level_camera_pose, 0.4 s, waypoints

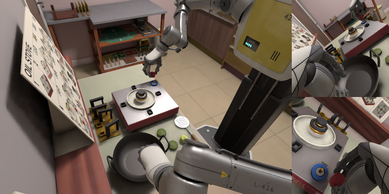R 45 594 811, 0 100 0, -90 0 -44, 24, tips 15 30 134, 27 70 135, 6 71 135, -11 47 60. L 27 541 247, -9 98 19, 42 20 -88, 26, tips 15 -30 134, 25 -71 135, 7 -72 135, -11 -43 71. Base. Camera 699, 1 69 72, 100 -1 0
R511648453500600500410500456024t500500500i500500500m500500500r500500500 L507635312491598519542520412026t500500500i500500500m500500500r500500500 B500500500

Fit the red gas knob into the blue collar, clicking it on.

R512646448501600500442500418009t503534487i497484494m499482492 L507635312491598518542520412026
